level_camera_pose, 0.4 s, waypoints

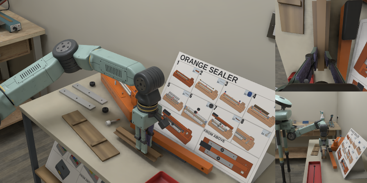R 51 742 850, 0 100 0, 72 0 70, 21. Base. Camera 1630, 2 53 85, 100 -3 0
R513685462500600500572500570021 B500500500

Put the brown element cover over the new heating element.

R509666480500600500576500565015
